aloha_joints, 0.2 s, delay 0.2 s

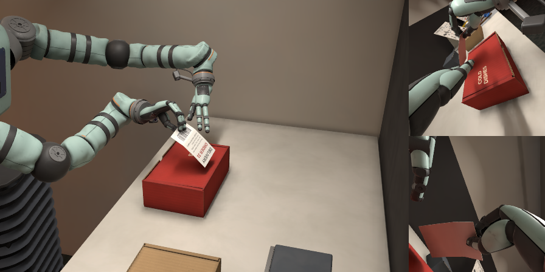R joints 64 -3 -56 72 -8 -131 112, 583 18 975, 65 -59 -47, 52 -10 85, 0, tips 13 34 104, 17 44 104, 4 42 105. L joints 69 45 -41 62 127 -88 -33, 617 183 910, 1 -9 -100, -19 98 -9, 25, tips 47 -87 63, 23 -120 82, 4 -129 86. Torso joints 215. Base. Camera 738 -1020 1467, -8 89 -44, 100 9 0
[1.201, 0.789, -0.715, 1.075, 2.223, -1.538, -0.582, 0.31, 0.047, -0.087, 0.063, 0.023, -0.120, 0.082, 0.004, -0.129, 0.086, 1.118, -0.049, -0.977, 1.251, -0.138, -2.291, 1.963, 0.00, 0.013, 0.034, 0.104, 0.017, 0.044, 0.104, 0.004, 0.042, 0.105, 0.215, 0.000, 0.000, 0.000]

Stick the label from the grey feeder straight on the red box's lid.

[1.322, 0.650, -0.718, 0.764, 2.305, -1.709, -0.760, 0.31, 0.046, -0.087, 0.063, 0.023, -0.120, 0.082, 0.004, -0.128, 0.086, 1.161, 0.003, -1.106, 1.257, -0.041, -2.293, 1.928, 0.01, 0.012, 0.039, 0.102, 0.018, 0.041, 0.103, 0.003, 0.039, 0.103, 0.215, 0.000, 0.000, 0.000]
